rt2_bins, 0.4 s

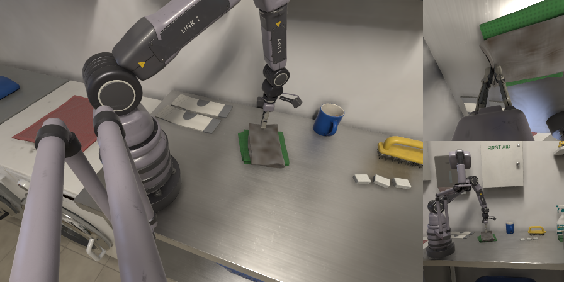R 437 38 56, 3 6 -100, -51 -86 -7, 4. Camera 14 -426 569, 30 64 -71, 91 -42 0

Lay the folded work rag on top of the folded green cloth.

0 129 128 128 128 128 128 255
